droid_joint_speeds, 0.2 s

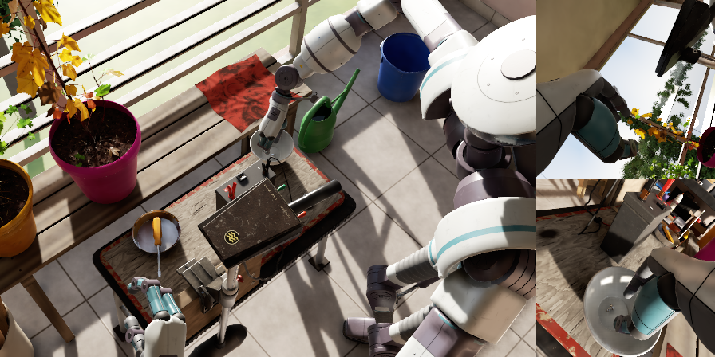R joints 55 77 -83 92 -49 28 92, 475 -487 60, 0 0 -100, 49 87 0, 21, tips 21 30 153, 22 87 155, 9 54 92. L joints 54 40 12 95 120 -80 -77, 683 358 707, 59 -68 -45, 25 68 -69, 44, tips 22 -26 153, 30 -90 155, 6 -90 154. Torso joints 514. Camera 500 687 1633, -1 -55 -84, -100 -7 6

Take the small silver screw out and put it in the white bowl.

[0.19, 0.27, 0.02, 0.34, -0.25, 0.11, 0.39, 0.72, -0.005, -0.030, 0.000, -0.003, 0.025, 0.000, 0.000, 0.000, 0.000, 0.00, 0.00, -0.01, 0.00, 0.00, 0.00, 0.00, 0.63, 0.000, 0.000, 0.000, 0.000, 0.000, 0.000, 0.000, 0.000, 0.000, 0.000]
